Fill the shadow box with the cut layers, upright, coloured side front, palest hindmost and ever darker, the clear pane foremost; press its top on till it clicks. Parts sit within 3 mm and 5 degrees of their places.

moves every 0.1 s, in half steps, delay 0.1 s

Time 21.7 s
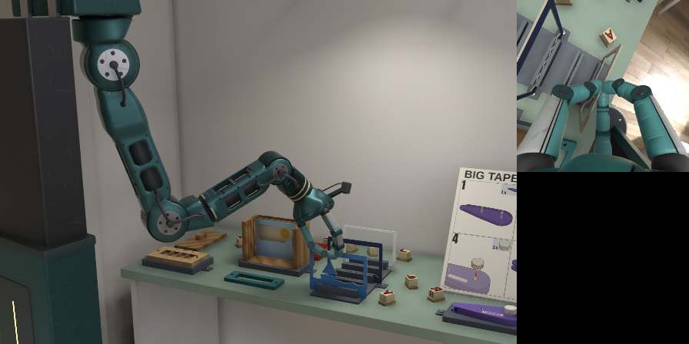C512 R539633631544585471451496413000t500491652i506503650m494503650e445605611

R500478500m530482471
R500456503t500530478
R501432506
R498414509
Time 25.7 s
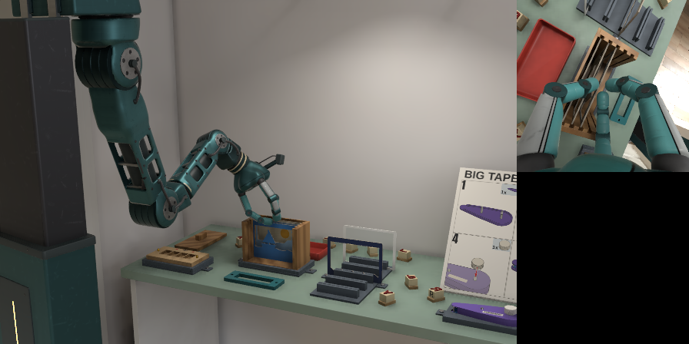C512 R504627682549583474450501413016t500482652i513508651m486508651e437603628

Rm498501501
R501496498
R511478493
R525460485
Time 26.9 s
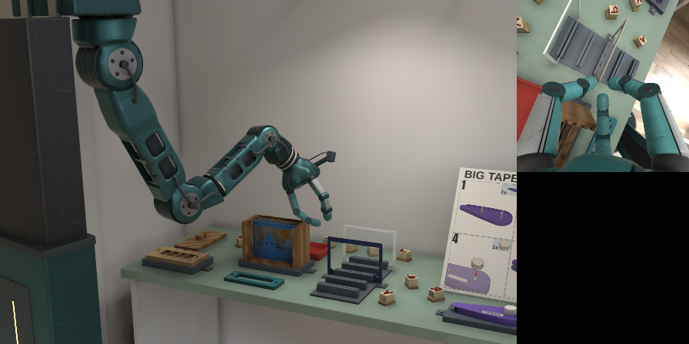C512 R539622660547584471451497413019t500481652i515509652m484509652e454599626

R572508455
R552506467500500500500
R527502483
R507500495
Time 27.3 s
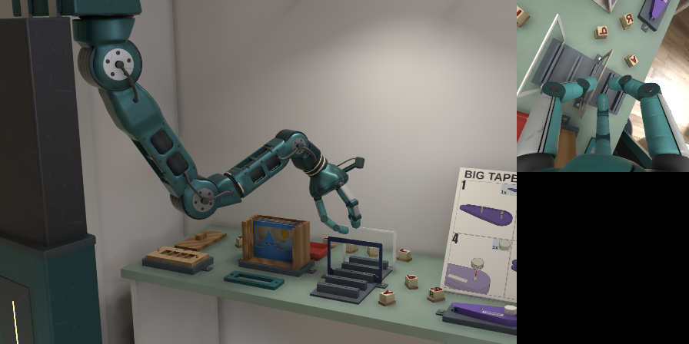C512 R551624653546584471451496413019t500481652i515509652m484509652e461596624

hold
hold
R500518500
R500538500t500502500i499499500m502499500
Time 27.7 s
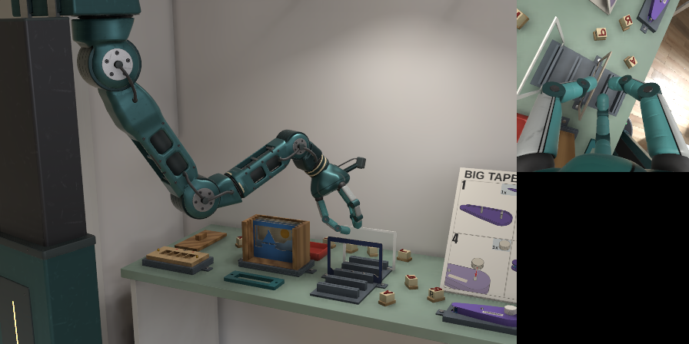C512 R551624653546584471451497413019t500481652i515509652m484509652e461596624

R498546499t500505500i497498500m504498500
R498540499
R498524499t500505500i497498500m504498500
Rt500505500i497498500m504498500
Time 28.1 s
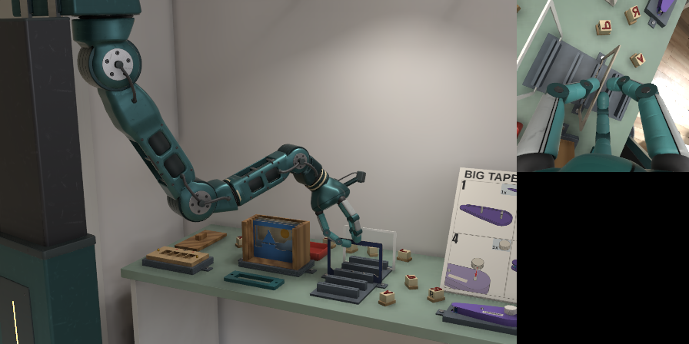C512 R551633653546584471451497413011t500487652i512507652m488507652e459598623

Ri497498500m504498500
Rt500505500i497498500m504497500
Rt500499500i498499500m501500500
Rt500512493i486492491m514492490
Rt500523485i473484478m528484477
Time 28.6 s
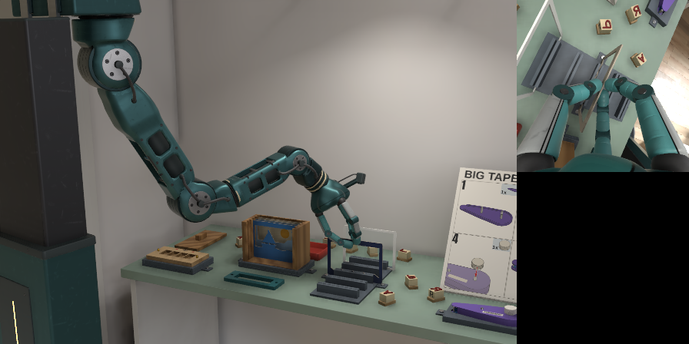C512 R551633653546584471451497413006t500489653i510506653m491505653e459598623

Rt500531477i467481468m534480467
R500496500i470482471m531482470
R500476500m530482471
R500452503t500529479i469482471m530482472
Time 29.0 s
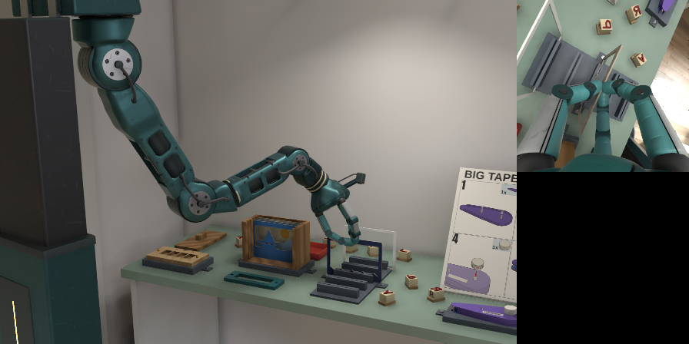C512 R551632653546584471451497413000t500491651i506503650m495503650e459597623

R499426504m530482472
R495408506
R487400510500500500500
R476404517
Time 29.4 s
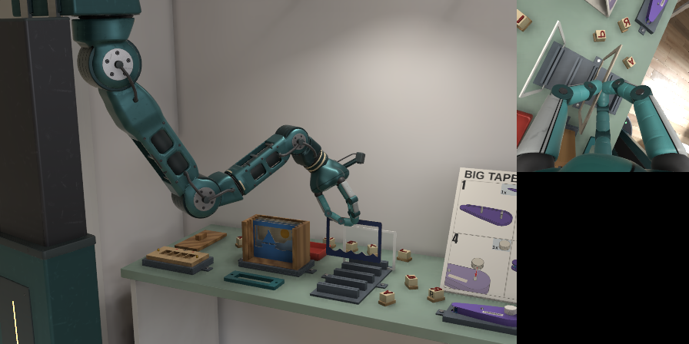C512 R550615654547584471451497413000t500491651i506503650m495503650e463594626

R452426528500500500500
R427452539i469482470m529482472
R414478546501502498500m529482473
R409496550m529482473
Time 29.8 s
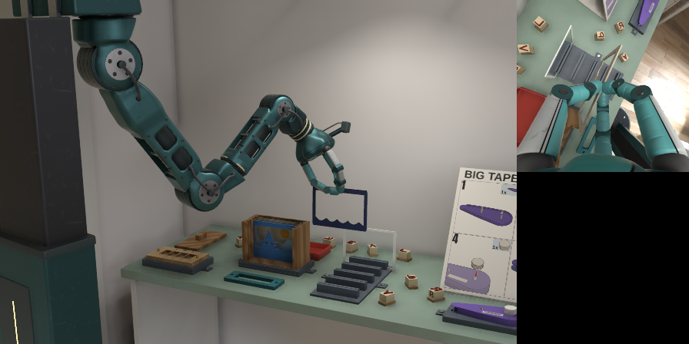C512 R538601661547584472452498412000t500491651i506503650m495503650e459595631

R407506548502500501500m529481473
R407508548m529481473
R407508548m529481473
R408506547t501530478m529481473
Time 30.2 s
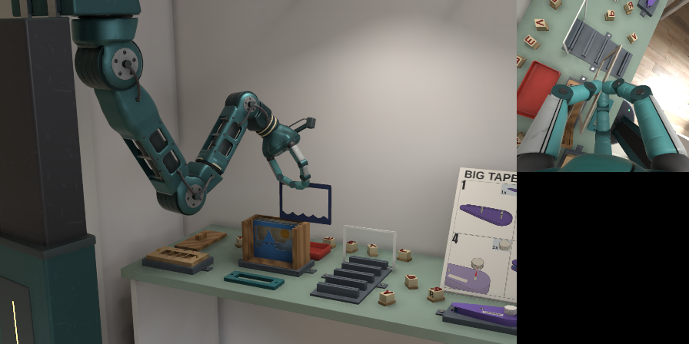C512 R518602671547584473452499412000t500491651i506503650m495503650e448598634

R425504539m528481473
R445504530500500500500t501530478m528481473
R472502516t501530478m528481473
Rt501530478m528481473
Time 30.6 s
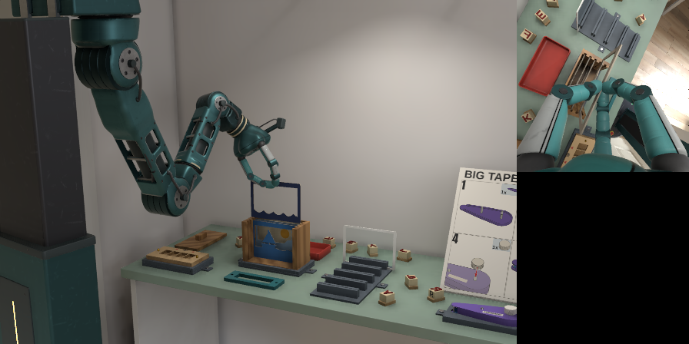C512 R503603679548584473452500412000t500491651i506503650m495503650e442599637

Rt501530478m528481473
Rt501530478m528481473
R500500500t501530478m528481474
R500504500501502498500t501530478m528480474
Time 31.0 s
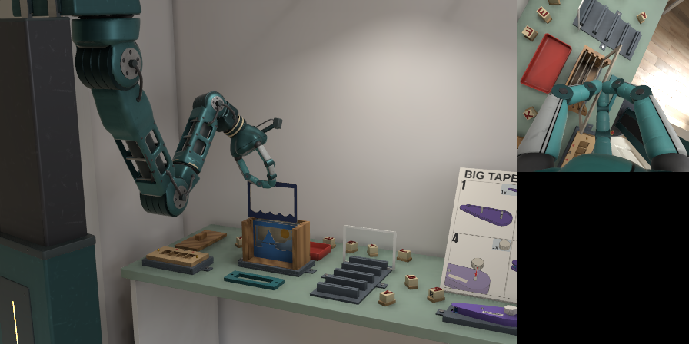C512 R503603679548584473452500413000t500491651i506503650m495503650e442599637

R500510500503502497500t501530478m528480474
R501514498t501530478m528480474
R500518497t501530478m527480474
R500528500t501530477m527480473
